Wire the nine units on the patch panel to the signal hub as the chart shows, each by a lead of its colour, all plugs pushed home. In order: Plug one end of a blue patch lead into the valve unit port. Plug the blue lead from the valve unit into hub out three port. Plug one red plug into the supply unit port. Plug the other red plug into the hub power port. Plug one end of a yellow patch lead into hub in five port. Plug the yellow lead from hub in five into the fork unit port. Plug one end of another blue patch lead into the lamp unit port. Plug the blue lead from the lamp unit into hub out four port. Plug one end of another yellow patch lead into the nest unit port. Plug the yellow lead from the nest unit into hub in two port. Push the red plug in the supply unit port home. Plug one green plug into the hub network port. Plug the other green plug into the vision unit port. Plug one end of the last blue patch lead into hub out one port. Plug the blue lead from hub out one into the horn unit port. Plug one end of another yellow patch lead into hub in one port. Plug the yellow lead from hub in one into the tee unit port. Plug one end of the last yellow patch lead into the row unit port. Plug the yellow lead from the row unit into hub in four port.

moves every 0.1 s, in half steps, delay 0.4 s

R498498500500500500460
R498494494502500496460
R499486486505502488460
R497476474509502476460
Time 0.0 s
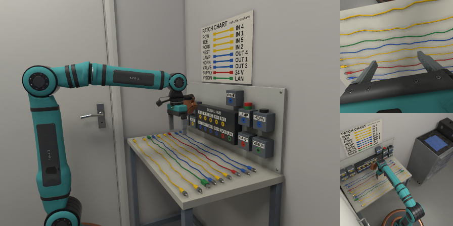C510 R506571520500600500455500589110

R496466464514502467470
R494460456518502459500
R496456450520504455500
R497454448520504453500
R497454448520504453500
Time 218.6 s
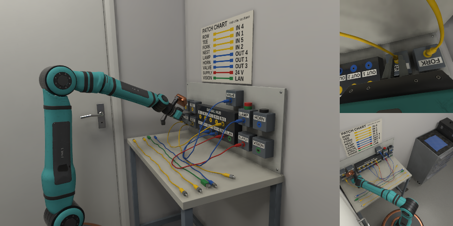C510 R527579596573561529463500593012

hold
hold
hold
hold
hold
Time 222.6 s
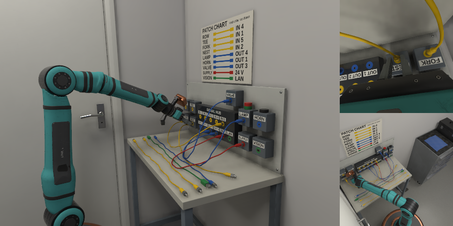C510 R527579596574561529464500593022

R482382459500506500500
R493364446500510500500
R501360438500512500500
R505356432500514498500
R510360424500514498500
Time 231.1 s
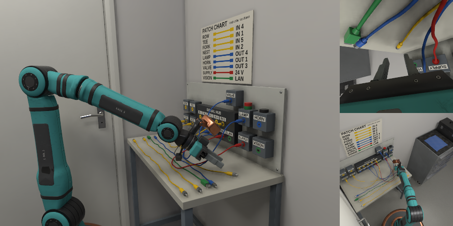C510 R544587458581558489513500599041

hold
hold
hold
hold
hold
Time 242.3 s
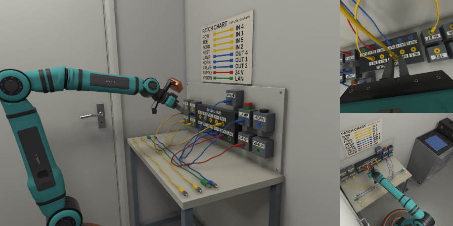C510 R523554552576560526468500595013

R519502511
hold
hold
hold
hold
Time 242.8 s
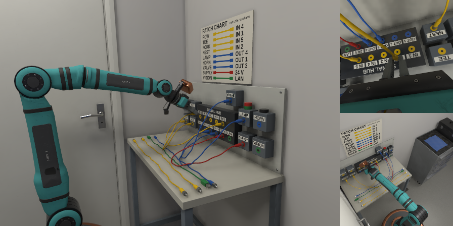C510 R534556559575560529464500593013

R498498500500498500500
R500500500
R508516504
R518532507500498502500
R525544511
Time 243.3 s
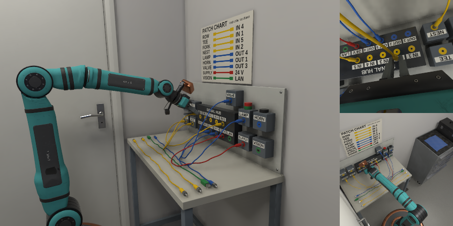C510 R534556559575560529464500593013

R529542511500498504500
R527530511
R526516509
R524506509
R522500507
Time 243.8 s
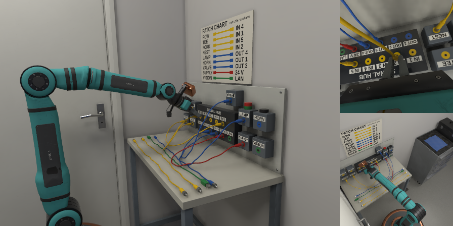C510 R538562560574561530463500593013

R520498507
R518498509
R520498509
R520498509
R518498507
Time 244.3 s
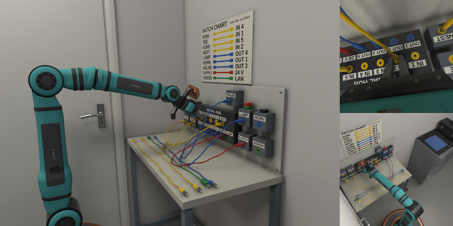C510 R542564562573562530462500593013

hold
hold
R508498504
R502498502
R498498500
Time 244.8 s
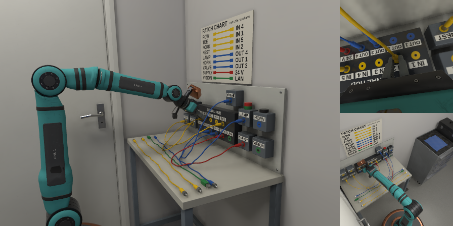C510 R544564563572563529462500593013

R494498500
hold
hold
hold
R496498500500500500514
R496498500500500500509
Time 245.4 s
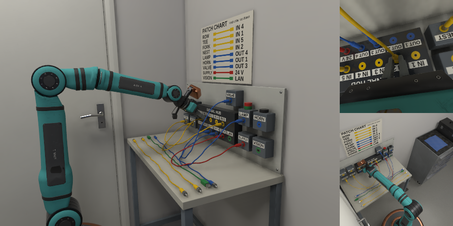C510 R544564563573561530462500593013

R496496498
hold
R492484496
R480460493
R467430478
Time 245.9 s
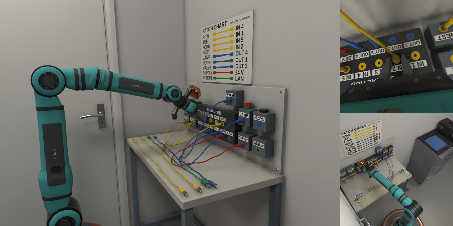C510 R543564563573561530462500593022

R456402458
R449386435
R448378419
R455384402
R470396386
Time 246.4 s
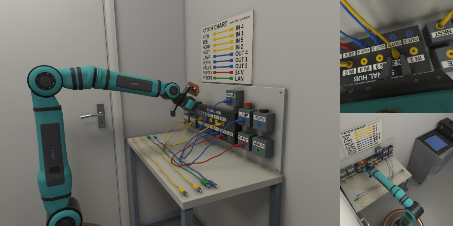C510 R540557560573561530462500593022

R488414371506500502500
R505434360516502505500
R519452355526502507500
R529466351534502508500
R537478352536502508500
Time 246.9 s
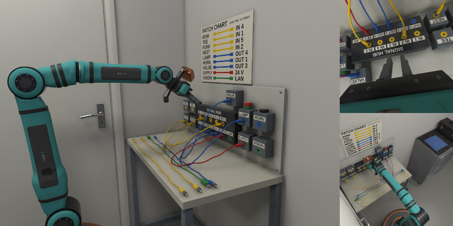C510 R533536542573561530462499593022

R545486352536504508500
R549490352534504508500
R549492350532504508500
R551498350532502508500
R551504352534504508500
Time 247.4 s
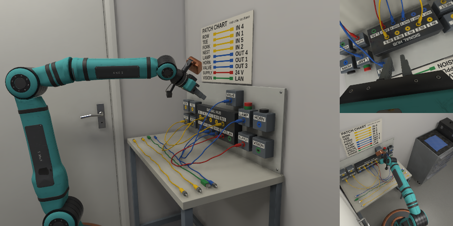C510 R539530515570558541464479591022

R553516356538504508500
R553532362542504510500
R552554376544504510500
R549582396544504510500
R542610426542502510500
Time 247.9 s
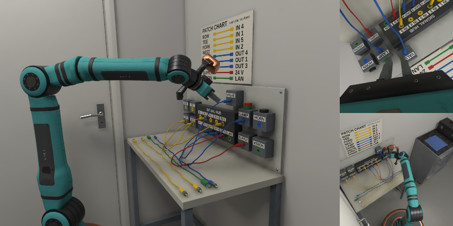C510 R549531488568552552468458585022

R532630460540502508500
R527638487538502508500
R524638509538504508500
R525624525532504508500
R526604541
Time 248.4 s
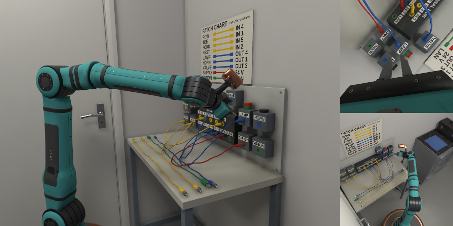C510 R558546469565541564473434570022

R529580556
R533562568
R535548570
R533540568
R527532559
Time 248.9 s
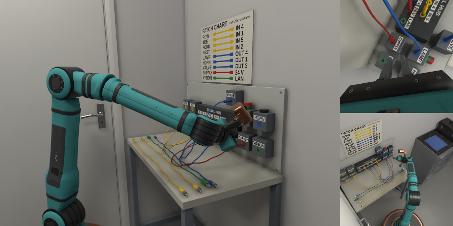C510 R564569474565531569477421557022

R520526549
R512520539
R507514528
R503508518
hold
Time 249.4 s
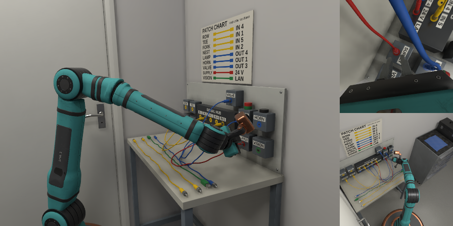C510 R570577485565532569477421557022

hold
hold
R498498502500498500478
hold
hold
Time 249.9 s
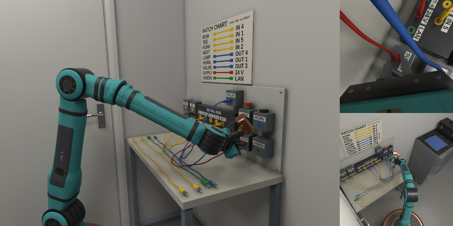C510 R571579489565531569477421557022

hold
hold
hold
R502498502
R506498504
R508498504
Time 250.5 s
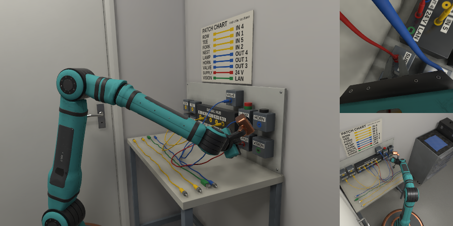C510 R571579489564531570477421557012

R510498504
R510498504
R510498504
hold
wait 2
R504498504
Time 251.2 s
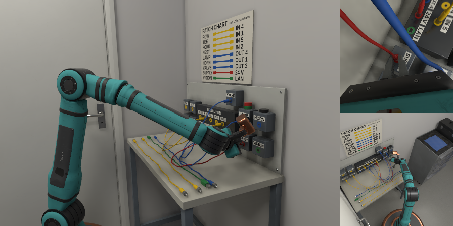C510 R571579489563532571477421557012

R500498502
R496498500
R494498500
R494498500
R494498500
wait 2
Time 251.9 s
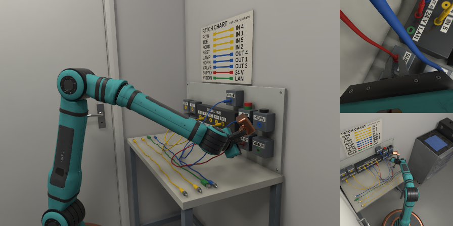C510 R571579489564531570477421557012

R494498500500500500514
R494498500500500502510
hold
hold
R490492492
R475482473
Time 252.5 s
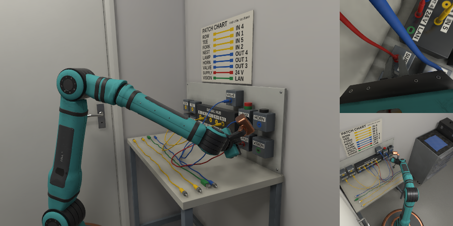C510 R571579489564531570477421557026

R452468450498502500500
R429450430496506500500
R410436421492510502500
R398424421490514504500
R392422425486518505500
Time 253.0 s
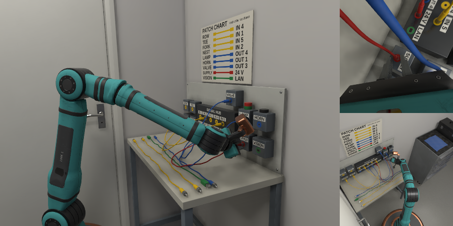C510 R569578487564532570478421557022

R389426426484520505500
R395436431480526507509
R407452439475532511500
R420468448471538513500
R432478457469540513500
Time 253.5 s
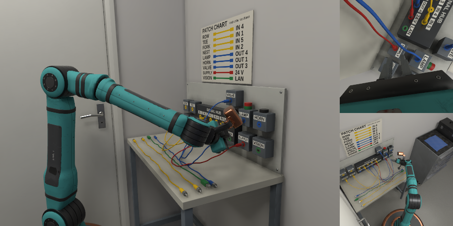C510 R553567473569536563483423562022

R438488461467542512500
R442498463467542512500
R448508465467542512500
R452518468467542512500
R459528472467542512500
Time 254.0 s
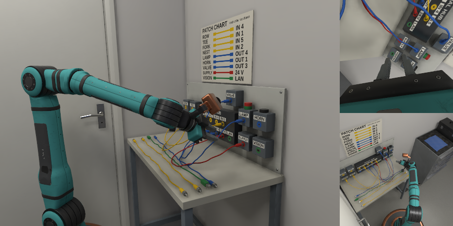C510 R537559462577549541502434575031

R465530478467542512500
R473532481469540513500
R477532485469538511500
R481534487472536509500
R483538489472536509500
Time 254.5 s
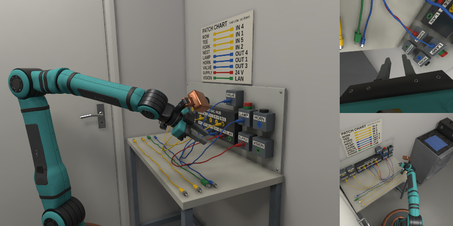C510 R528562455579561509528452583031

R485540489471536511500
R485542489471538511500
R485548489469540511500
R485550489469540511500
R487552489467542510500
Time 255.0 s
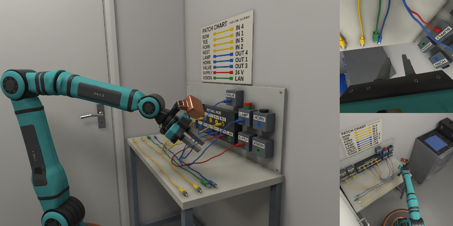C510 R524570453573565478551470581031

R487550489469540511500
R488546491472536509500
R492534494478528507500
R492524496484520505500
R494514498490512504500
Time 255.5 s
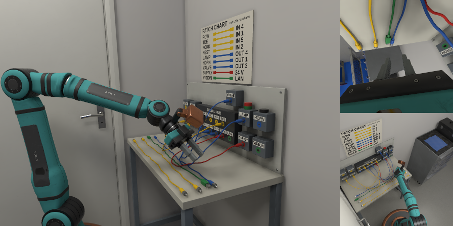C510 R522580451559563450571489569031

R496508498494508502500
R496504500
hold
hold
hold
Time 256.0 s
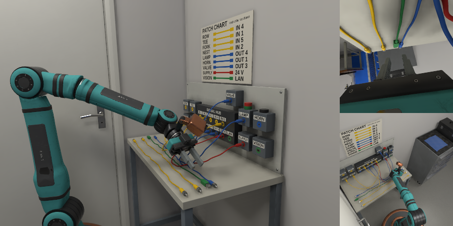C510 R520586450547558434582500558031

R500518496500496500500
R504538492500494500500
R506550490500492500500
R506550492500492500500
R502544496
